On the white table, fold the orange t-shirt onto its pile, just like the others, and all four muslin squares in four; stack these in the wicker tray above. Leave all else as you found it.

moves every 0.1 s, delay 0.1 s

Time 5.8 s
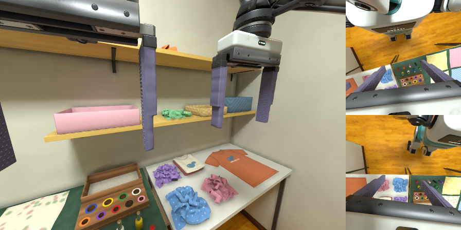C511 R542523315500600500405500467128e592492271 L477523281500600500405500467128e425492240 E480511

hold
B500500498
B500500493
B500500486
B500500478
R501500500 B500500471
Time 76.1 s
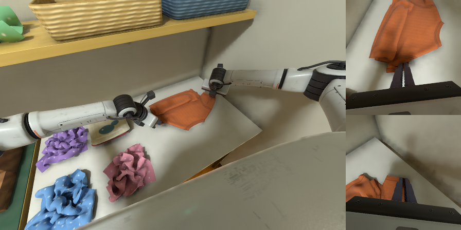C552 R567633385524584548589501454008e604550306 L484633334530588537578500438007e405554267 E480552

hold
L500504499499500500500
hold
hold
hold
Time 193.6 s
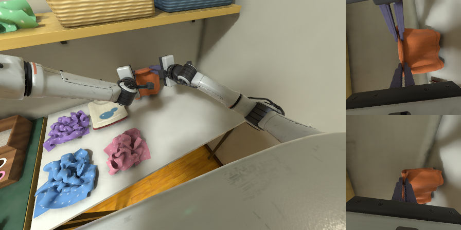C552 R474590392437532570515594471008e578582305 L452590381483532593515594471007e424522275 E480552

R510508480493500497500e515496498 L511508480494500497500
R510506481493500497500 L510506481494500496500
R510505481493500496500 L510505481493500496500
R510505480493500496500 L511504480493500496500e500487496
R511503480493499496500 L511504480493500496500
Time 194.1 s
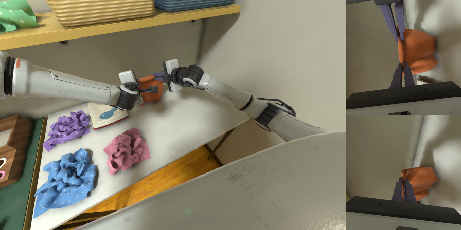C552 R480594381439545566521589459008e585581303 L458594370486544589521589459007e422518274 E480552

R511503480493499496500 L511504480492500497500
R511503480493500496500 L511504480492500496500
R511504479492500496500 L511503480493500496500
R511504480492500496500e509491501 L510504480493500496500
R510505481493500496500 L511505480493499497500
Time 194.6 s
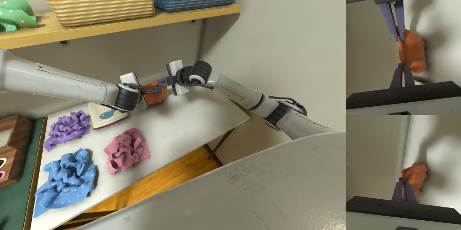C552 R486596370442557558527581447008e591579302 L464596358489556582527581448007e421512272 E480552

R510507481494500496500 L511507480493499497500
R510509480493500497500 L511509480493500496500e501495498
R510510481493500497500 L510511481493500496500
R510512481494500496500 L509512482493500497500
R510513483494500496500 L509513483494500497500
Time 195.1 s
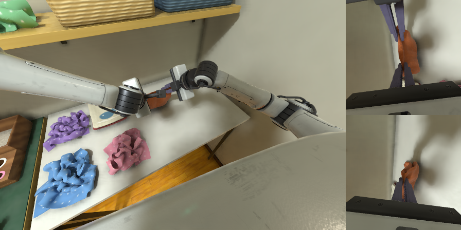C552 R491600360446567552531573439008e595576301 L469600348493566575532572439007e421510271 E480552

R509513484494500497500 L508513484494500497500
R507513486495500498500 L508514485495500498500
R507515487497500498500 L507515487497500498500
R507516488497499498500 L507516488498500498500e503506504
R506516488497499499500 L506516489497500499500
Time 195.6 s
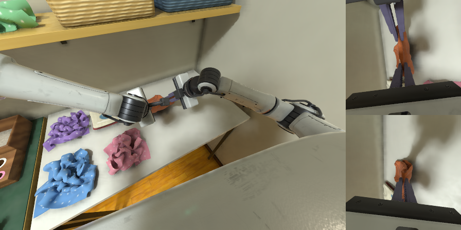C552 R496608351450574545535565433008e599577298 L474608340496573568535565433007e421513272 E480552

R505517490497500499500 L506517489497500499500
R504517491497500499500 L504517490497500499500
R504517492498500499500e505501496 L504517492
R504517493499500499500e505501496 L504516493499500499500
R504516494499500499500 L503516493498500499500
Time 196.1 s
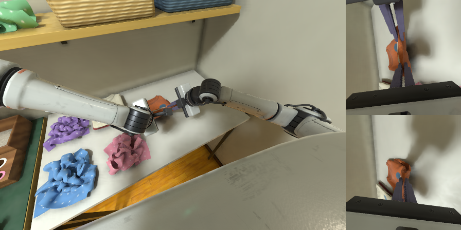C552 R498617346451577541536561430008e602578295 L476617334497576565536562430007e423518274 E480552

R503516494498500499500 L503516494
R503517495 L503517495499500499500
R502516496499500499500 L502516496499500499500
R502512497 L501512497
R501508498 L500508499499500499500
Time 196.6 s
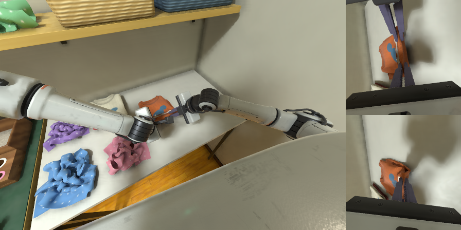C552 R500627343452578540537559428008e603580292 L478627331498577563537559428007e424525276 E480552

L500504500
L500501500
hold
R500500500
L500500499500500500500
R501501498501500501500 L501501498501500501500e504498501
R502501496502500502500 L502501496503500502500
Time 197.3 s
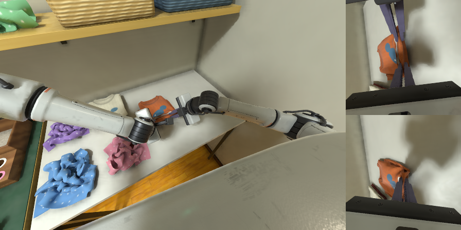C552 R500628342452578540537559428008e603581291 L478628331499578563537559428007e424526276 E480552

R503501495504500502500 L503500495504500502500
R503500495504500502503 L503501494504500502503
R503500495502500501500 L503501494
R503499495501500500513 L503500495501500501514
R503499495 L503499495500500500500
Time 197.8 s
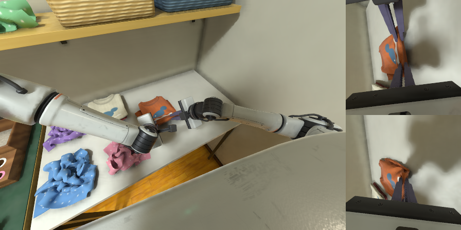C552 R502628340450575544535564432009e607581288 L479628328496574568535564432007e427528278 E480552

R503499496500500500511 L502499496499500500512
R502499496 L502499496
R502499496 L503499496
R502499496 L502499497
R502499496500500500508 L502498497500500500508
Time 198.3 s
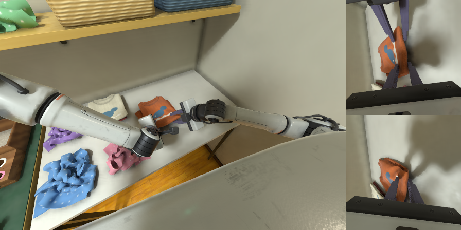C552 R503628337450574544535564432032e609580286 L481628326496574567535564432032e428528278 E480552

R503496493 L503495493
R505492489500500500505e507492499 L505492489500500500505
R508488486 L507488486
R510485484499500499508 L509485484499500499507
R510483484497500499500 L509482483498500499500e502485498
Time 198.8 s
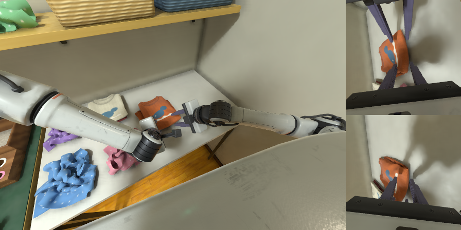C552 R506624332450574544535565432045e613577285 L483624321496574567535564432045e429526278 E480552

R509481485497500499500 L507481483498500499500e501483497
R509480487497500498500 L505480484497500498500e498482494
R509481488497500498500 L504481486497500498500e496484494
R507484492498500499500 L503485490498500499500
R505490495498500499500 L502490494
